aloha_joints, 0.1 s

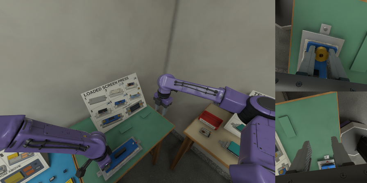R joints 107 60 74 101 -49 -106 -39, 510 -291 175, 0 0 -100, -93 -37 0, 44. L joints 129 10 38 122 -56 -44 28, 367 70 53, 0 0 -100, 90 43 0, 27. Torso joints 740. Base. Camera 133 -26 669, 75 -24 -62, -30 -95 0
[2.254, 0.168, 0.662, 2.126, -0.972, -0.763, 0.497, 0.29, 1.865, 1.046, 1.291, 1.768, -0.851, -1.845, -0.673, 0.46, 0.740, 0.000, 0.000, 0.000]

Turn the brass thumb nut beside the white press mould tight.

[2.159, 0.279, 0.743, 2.126, -1.070, -0.903, -0.038, 0.18, 1.866, 1.046, 1.291, 1.769, -0.850, -1.846, -0.672, 0.46, 0.740, 0.000, 0.000, 0.000]
